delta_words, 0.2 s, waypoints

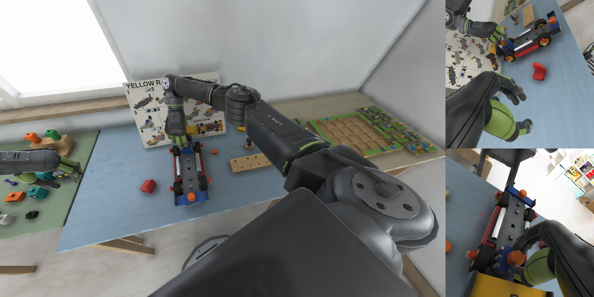R -160 478 417, 0 100 -1, 4 -1 -100, 23, tips 15 29 124, 24 67 126, 6 67 126, -10 40 66, -21 39 60. L -466 409 201, -1 100 0, -84 -1 -55, 33, tips 16 -23 124, 24 -70 126, 6 -71 125, -10 -41 66, -21 -39 59. Base. Camera 588, 0 78 62, 100 0 0

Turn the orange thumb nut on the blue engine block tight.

R right 1 away 1 tipaway 0 close 17t501511497i499490498m500491497r500500497l500500498 L right 0 close 1t500500500l501500499 B500500500
